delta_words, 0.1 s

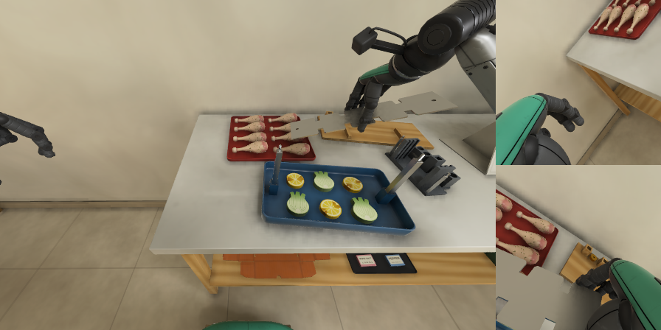R 272 226 403, -1 100 0, 12 0 99, 80, tips 15 1 125, 21 96 127, 4 95 126, -13 95 122, -28 96 107. L -408 222 226, 0 100 1, -35 1 -94, 64, tips 15 -7 124, 24 -86 126, 6 -86 126, -10 -40 66, -21 -39 59. Base. Head 0 34. Camera 427, 0 71 71, 100 0 0

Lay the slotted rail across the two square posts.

R right 1 up 1 away 1 tipaway 0 close 15t500539496i499484502m501490499r501495500l500499500 L right 1 away 1 tipaway 0 open 1t500499500r500500500l501500499 B482521500 E499500
